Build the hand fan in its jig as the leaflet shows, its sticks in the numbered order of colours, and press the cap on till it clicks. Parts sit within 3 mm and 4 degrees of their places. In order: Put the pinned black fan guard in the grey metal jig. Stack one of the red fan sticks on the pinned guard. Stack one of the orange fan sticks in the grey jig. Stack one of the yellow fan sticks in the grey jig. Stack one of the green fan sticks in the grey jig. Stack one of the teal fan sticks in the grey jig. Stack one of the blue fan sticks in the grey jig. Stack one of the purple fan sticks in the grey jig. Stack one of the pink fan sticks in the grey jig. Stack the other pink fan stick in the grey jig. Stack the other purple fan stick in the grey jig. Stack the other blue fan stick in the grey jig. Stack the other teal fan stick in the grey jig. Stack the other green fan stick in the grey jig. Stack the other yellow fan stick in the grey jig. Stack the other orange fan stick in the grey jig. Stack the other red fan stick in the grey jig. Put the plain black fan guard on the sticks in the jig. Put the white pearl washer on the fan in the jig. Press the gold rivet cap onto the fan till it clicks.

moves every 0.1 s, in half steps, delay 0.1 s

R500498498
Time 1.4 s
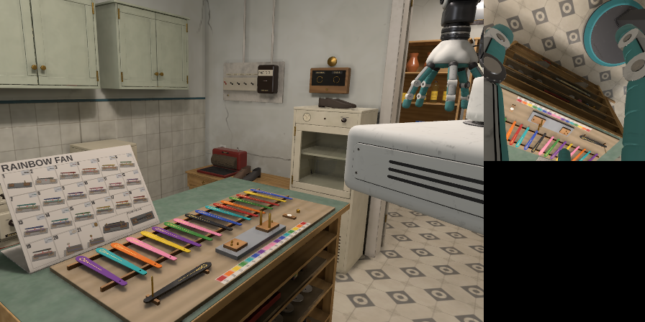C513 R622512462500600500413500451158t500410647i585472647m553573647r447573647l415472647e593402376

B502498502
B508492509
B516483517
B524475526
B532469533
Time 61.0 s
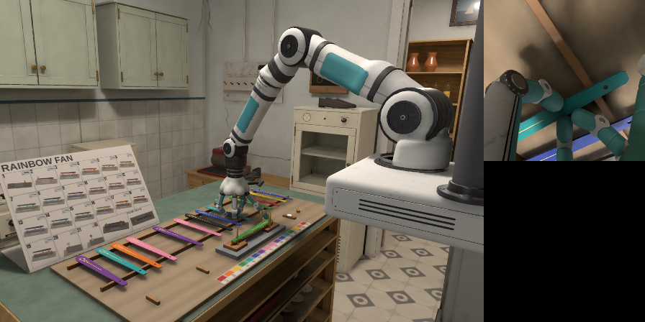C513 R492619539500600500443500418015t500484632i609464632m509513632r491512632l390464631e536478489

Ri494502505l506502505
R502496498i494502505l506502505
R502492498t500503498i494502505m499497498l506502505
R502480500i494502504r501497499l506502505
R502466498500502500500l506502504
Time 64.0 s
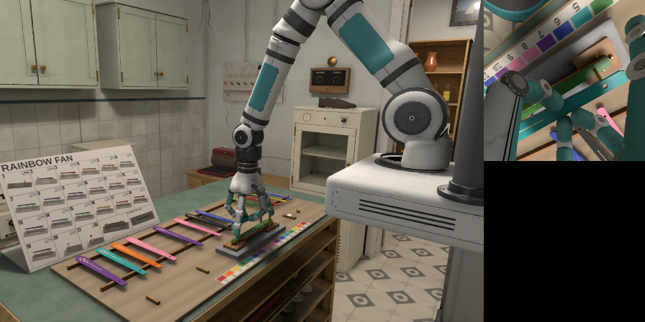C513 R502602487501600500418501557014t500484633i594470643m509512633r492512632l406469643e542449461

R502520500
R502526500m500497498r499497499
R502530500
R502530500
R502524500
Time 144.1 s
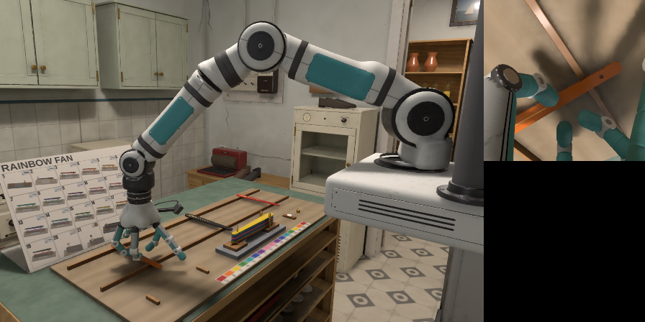C513 R433616457500600500443500418029t500477632i612463629m513518633r487518632l390465632e507485444

R504512500500500500500t500504500m497496500r503496500
Rt500504501m497496500r503496500
Rt500504501m497496500r503496500
Rt500504500
Rt500501498i499500501m499499498r501499498
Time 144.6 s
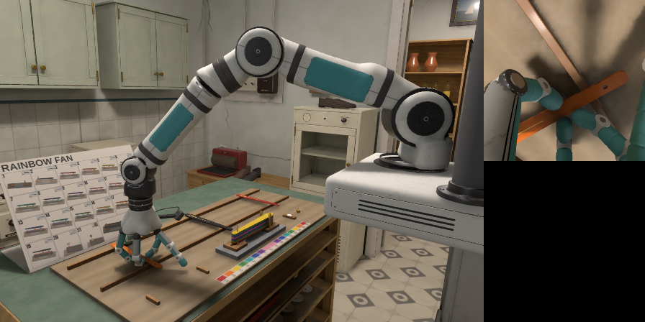C513 R433619457500600500443500418015t500483633i612463629m509513633r491513633l390465632e507486444

Rt500502497i495502504m499498497r501498497l501500500
Ri494502505l503501503
R502496500t500503499i494502505m499497499r501497499l504501503
R502490500i494502505l503501502
R502478500i494502505l503501502
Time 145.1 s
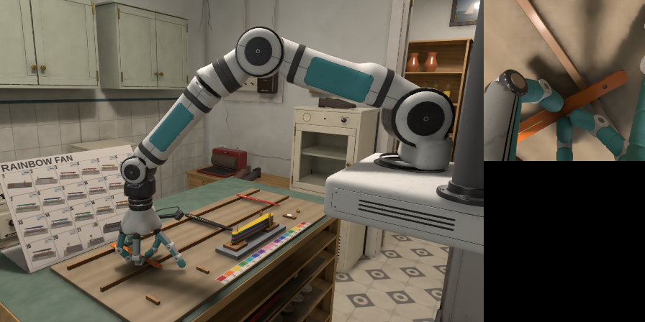C513 R433618457500600500443500418014t500484632i606465634m508512632r492512632l395466636e507486444

R506464503500502500500t500503498i494502504l505501504
R514440516500512500500t500504497i494502504l506502504
R528420532500528500500i494502504l504501503
R555420549500548500500i494502504l501500500
R579436560500564500500l501500500
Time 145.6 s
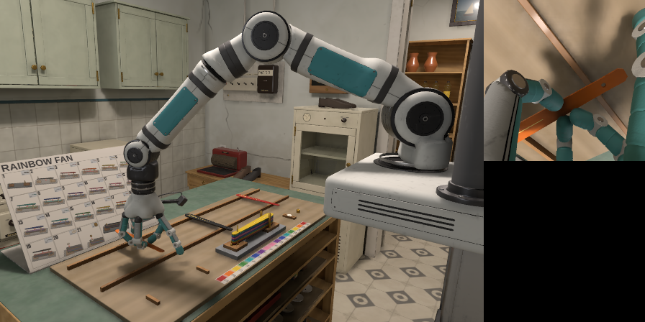C513 R437604461500600500431500428013t500484633i597468641m508511632r492512632l401468641e514472446

R602462557498572500500
R615484548498574498500i498501501l503501502
R622496543500572498500l504501502
R624498541502572498500
R624498541500574498500
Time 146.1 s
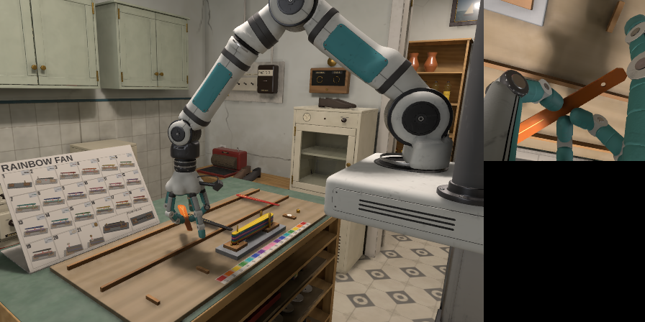C513 R466597475500600500401500486013t500484633i593470643m508511632r492512632l405469642e530456453

R624498541500574500500
R620498541500572500500
R612498540500566498500
R587498531500550498500
R556498519500532498500m500498500r499497499l501501500
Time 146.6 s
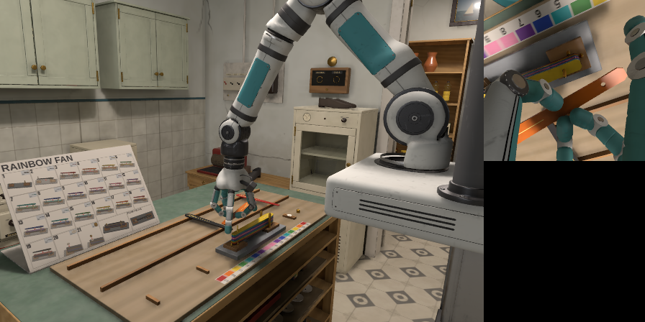C513 R497597486500600500413500550013t500484633i593470643m508511632r492512632l406469643e543447459

R527498507500516498500
hold
hold
R502498500
R504500500
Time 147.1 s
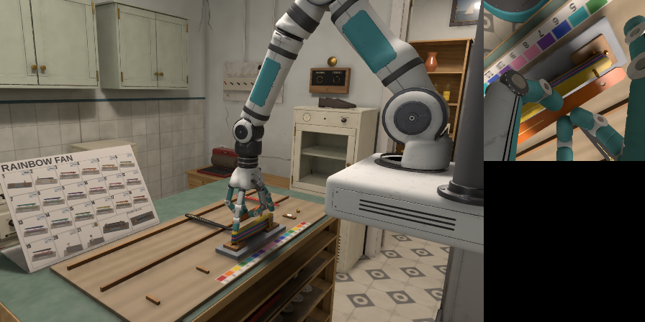C513 R502597487500600500419500559013t500484633i593470643m508511633r492512632l407470643e544446459

R502508502493502493500
R502514502485504488500
R502516502489502491500
R504514502
R504514500
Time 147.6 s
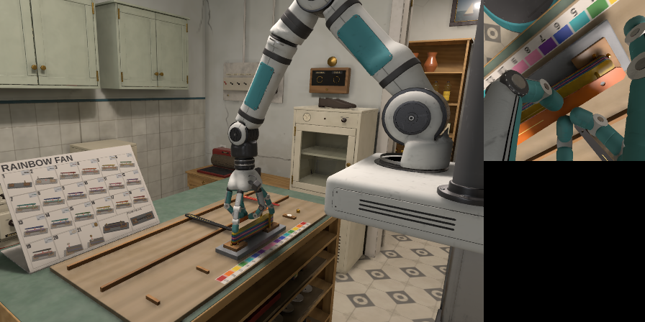C513 R502601488507600493420510560013t500484633i593470643m508511633r492512632l407470643e541451463

R504514500
R502520500
R502524500
R502516500
hold
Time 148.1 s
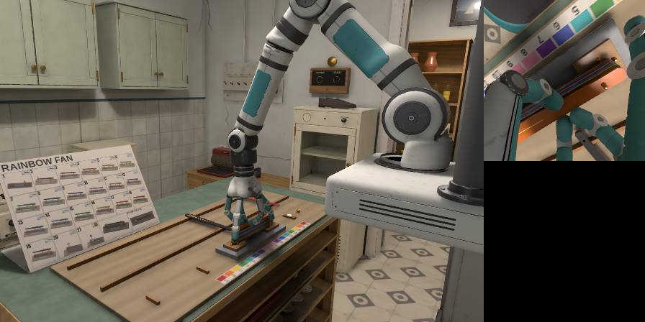C513 R502606488507600493420510560013t500484633i593470643m508511633r492512632l407470643e538454465

hold
hold
R502500500t500503498
Rt500501499m500499500r500499500
Rt500499500m500501500r500501500
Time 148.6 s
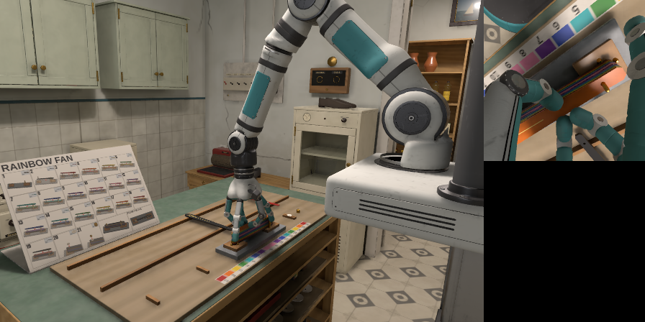C513 R502606488507600493420509560013t500484633i593470643m508511633r491512632l407470643e538454465

R504500500m501501500r499501500
Rt500499500
R504494500t500498500m501502500r499502500
R503482506500498502500t500496500i501500499m503504501r497504501l499500499
R506468517500492502500t500494500i507498496m505507501r495506501l493498496
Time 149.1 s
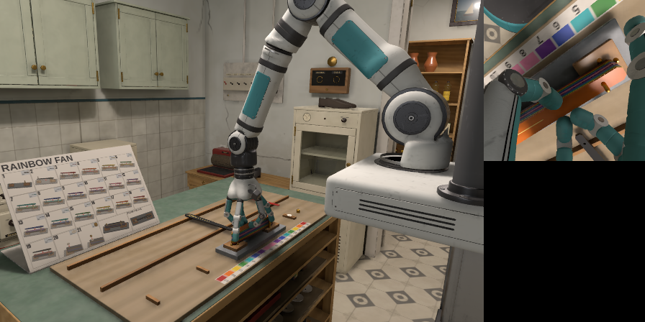C513 R502605488507600493420509559017t500482633i593470643m509512632r491513632l407470643e539453465

R514466548500476500500t500496500i512496492m504506500l490497495
R520470585502456502500i515495490l481496488
R525484610502444502500i511496492l487497491
R528494618502438502500i508497493l490497492
R530498620502436502500
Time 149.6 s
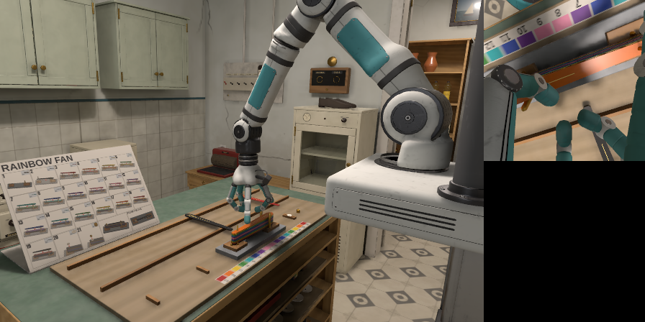C513 R506599507506600496405507529030t500477633i610465632m513519632r486518633l391465633e545453472

R530498622503436504500i504499496
R530498622503436504500i502499498
R530500622502438504500
R530500620502438504500i502499498
R530500622502436504500i504499496
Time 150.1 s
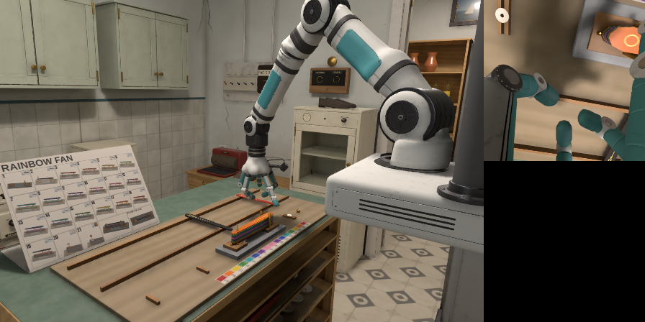C513 R514599541503600499405503470030t500477633i609464633m513519632r486518633l388464630e551461487

R530506622502436502500
R528518618500438502500
R526546606500444504500
R522566587502454504500
R514562552502470502500
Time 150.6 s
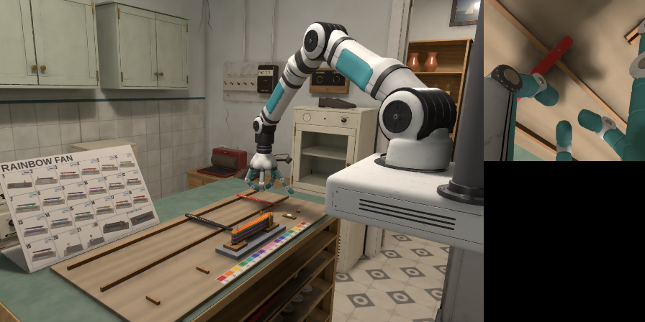C513 R521606572500600499435500424030t500477633i609465633m513519632r486518633l388464630e555480503

R506540521502486500500
R502518504
R500504498
hold
hold
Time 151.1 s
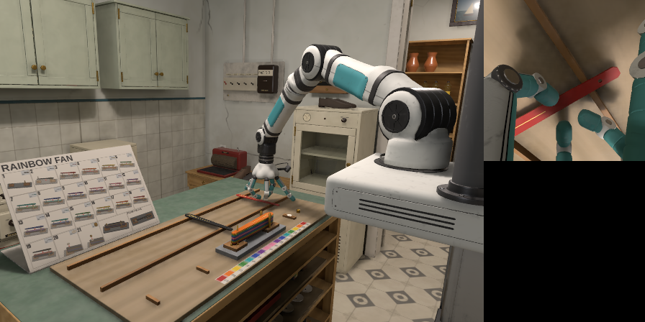C513 R522614577500600500443500418030t500477633i609465633m513519632r486518633l388464630e555486506

hold
hold
R498498496
hold
hold
hold
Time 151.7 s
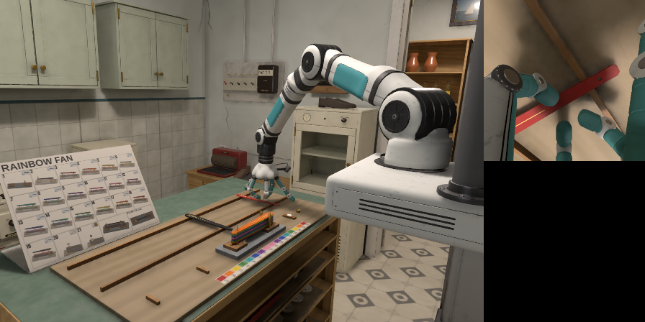C513 R522614577500600500443500418030t500477633i609465633m513519632r486518633l388464630e554486505

R500512498t500504500m498497500r503497500
R500524498t500505500m497496500r504496500
R500522498t500505500m497496500r504496500
R500510498t500505500m497496500r503495499
R500502498t500505500m497496500r503496499
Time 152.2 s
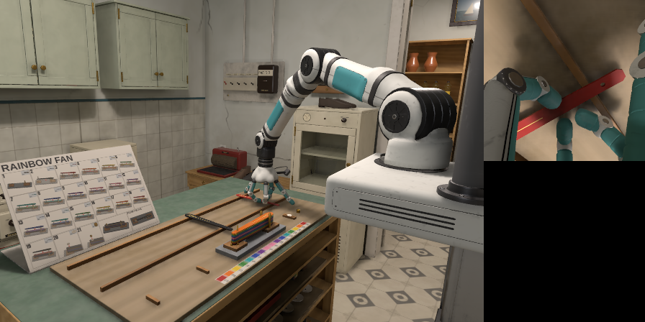C513 R522618577500600500443500418020t500482633i609465633m511515633r490515633l388464630e554489506

Rt500501499m499499499r501498499
Rt500502498i502499499m499498498r502497498l504501503
Rt500503497i498501502l506502505
Ri496501503m499498499l506502505
Ri494502505l506502505
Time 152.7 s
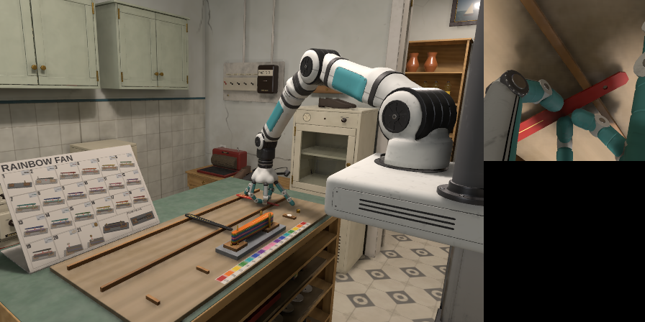C513 R521619577500600500443500418014t500485632i609465633m509513632r492512632l391465633e554489506

R502496498i495502504l506502505
R502490498i495502504l506502505
R502478498l506502504
R500464496500502500500l505502504
R496440479500510500500
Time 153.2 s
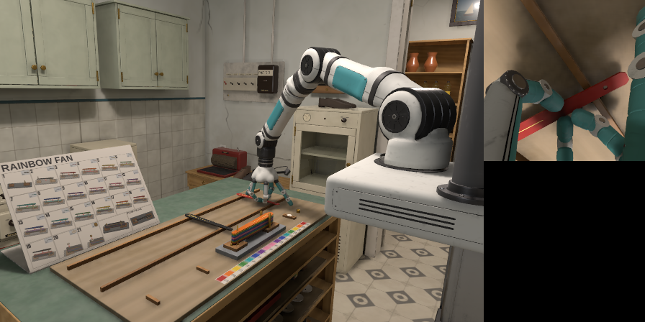C513 R522616577500600500443500418014t500485632i601467639m509513632r492512632l400468640e554486505

R491420459500520500500
R485418428500534500500l499500499
R481434403498548500500r500497499l497499498
R477460392498554500500
R477482392498554500500m499497498l500499500
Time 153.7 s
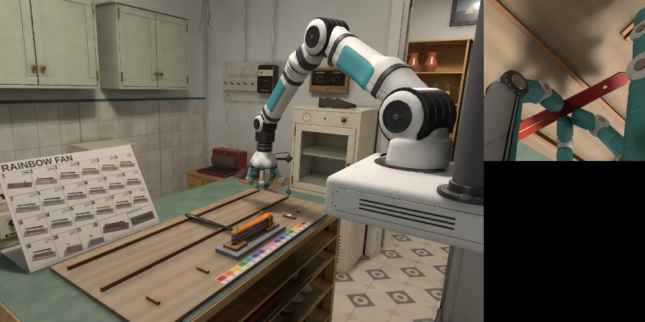C513 R518598560500600501421500439014t500485632i601468639m509513632r492512632l399468640e554464492

R477496390498554500500t500503499l499500499
R479498391498554500500
R479498393498554500500
R479498393500554500500
R479500393500556500500
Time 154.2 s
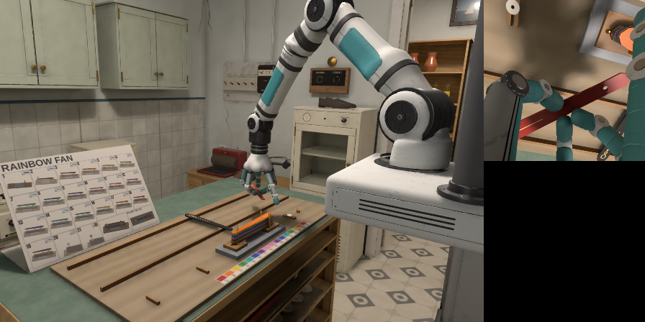C513 R511597531500600500401500485014t500484633i601468639m509513632r491512632l401468641e550454478

R479498393498556500500
R479498393498554500500
R478498395500554502500
R478498397500554502500
R479500403498550500500
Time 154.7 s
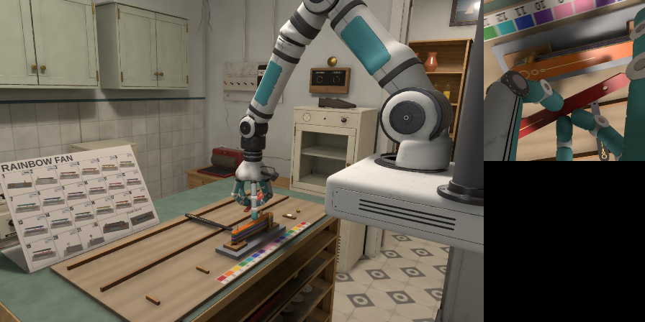C513 R505597502500600501407500536014t500484633i601468639m509513632r491512632l402469641e546448464

R487502426498538500500
R492502453498524502500
R497500477498512502500
hold
hold
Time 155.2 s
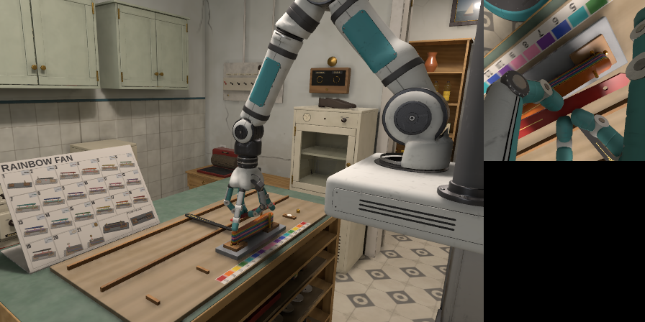C513 R501597487500600500419500559014t500484633i601468639m509513632r491512632l402469641e544446459

hold
hold
hold
R506498503
hold
hold
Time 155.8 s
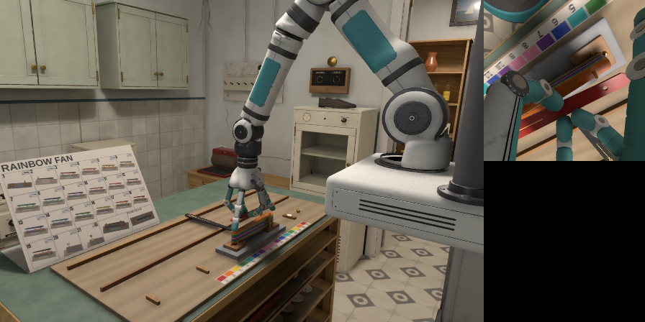C513 R502597487500600500419500559014t500484633i601468639m509513632r491512632l402469641e545446459

hold
R502508500499494494500
R502518502495490487500
R502520502497492492500
R502514500
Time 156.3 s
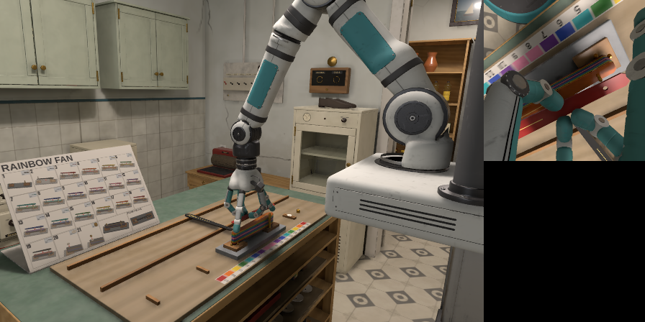C513 R502600488506600498417506555014t500484633i601468639m509513632r491512632l402469641e541449461

R504512498
R504512498500500500500
R502518500
R502520502
R502514502t500503497m500497499
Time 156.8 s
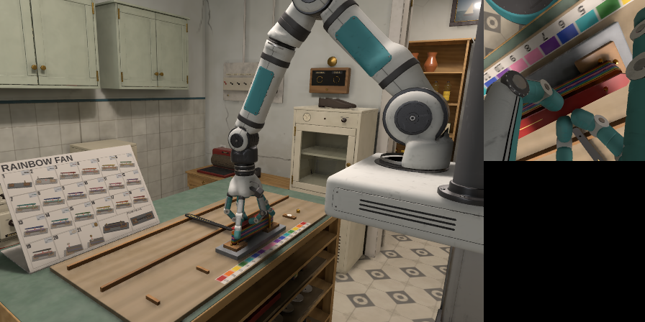C513 R502604487507600498416506555014t500484633i601468639m509513632r491512632l401466640e538452463

hold
hold
hold
Rt500502498m500499499r500499499l497501499
Rt500501500m500499500r500499500l499500500
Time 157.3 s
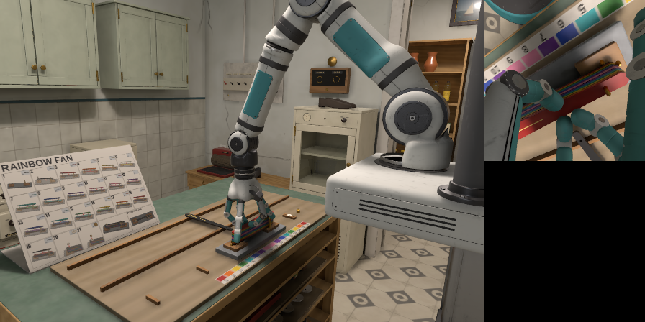C513 R502606487506600498417506555014t500484632i601468639m509512632r492512632l402466641e538453463

R502500500t500499500m500501500r500501500
Rm501501500r499501500
Rt500498500m501502500
R502496502r499502500
R500482504500496500500t500496500m503504500r497504500
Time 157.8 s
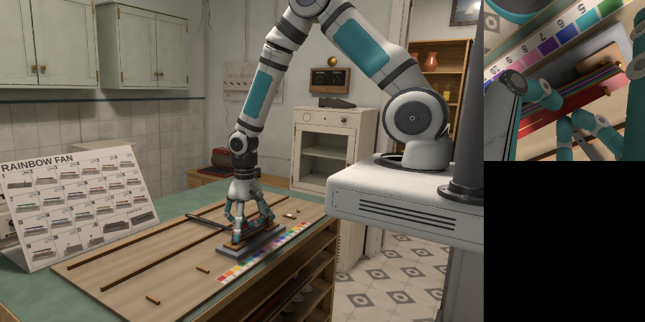C513 R502606487506600498416506555016t500483633i601468639m509513632r491512632l403465641e538453463

R495468507500488500500t500495500i505498496m504505501r496506501l497502498
R481466522500468502500i507497494l488501493
R465472540500448504500i509497492l480499485
R458486551500432502500t500499500i508498493l484500488
R453496555500424502500i506498495l494499495
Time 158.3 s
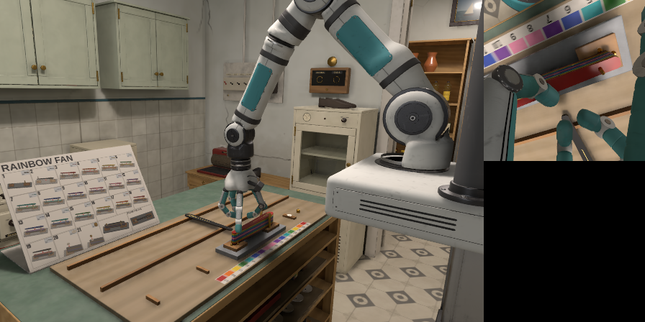C513 R496599493505600500405505529029t500477633i608465633m513518633r487518633l394465635e539452463

R451498555500422504500l496499496
R451500555500424504500l495498495
R451506557500424504500
R453518555498424504500
R458544549498426504500
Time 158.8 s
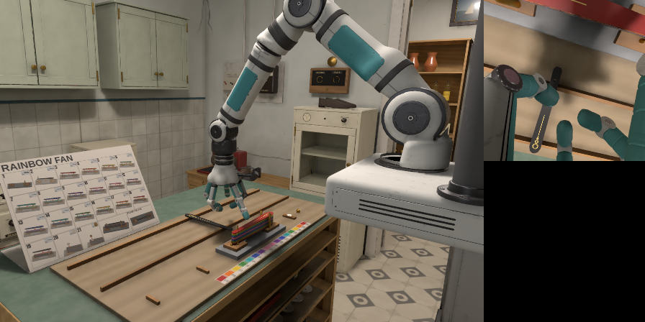C513 R482600508502600501409502459029t500477633i613463629m513518633r487519633l392465633e534461470

R467566542500430504500l498499498
R483560528500446502500
R494540513500464502500
R502518504
R504504500500496502500l496499496
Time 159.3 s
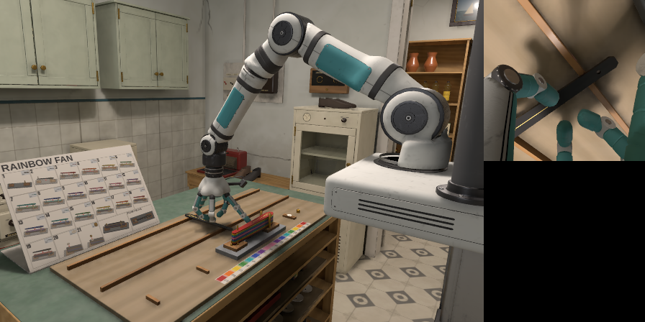C513 R476614516500600500440500420029t500477633i613463629m513518633r487519633l392464634e528473477

hold
hold
R504514498502500500500t500502500m499498500r501498500l495499496
R508526497t500505500m497496500r503495500
R506522497m497496500
